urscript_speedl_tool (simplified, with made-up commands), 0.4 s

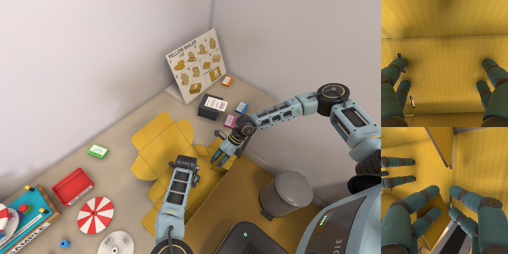R 144 768 372, -42 85 -32, 55 52 65, 12, tips 19 -14 131, 19 14 131, -19 14 131, -19 -13 131. L 2 800 268, 0 100 1, 68 -1 74, 105, tips 19 60 132, 19 -61 131, -19 -60 131, -19 58 132. Base. Camera 1595, 2 80 60, 100 -3 0

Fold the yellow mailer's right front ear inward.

right: speedl(in_tool([-0.040, -0.059, 0.041, -0.43, -0.28, -0.01]), a=5)
right: rq_move(227)
right: set_thumb([0.000, 0.000, 0.000])
right: set_index([0.000, 0.000, 0.000])
right: set_middle([0.000, 0.000, 0.000])
right: set_ring([0.000, -0.003, -0.001])
left: speedl(in_tool([0.000, -0.001, 0.000, 0.00, 0.00, 0.00]), a=5)
left: rq_move(50)
left: set_thumb([0.000, -0.007, 0.001])
left: set_index([0.000, 0.013, 0.003])
left: set_middle([0.000, 0.013, 0.002])
left: set_ring([0.000, -0.012, 0.003])
set_base([0.000, 0.000, 0.000])
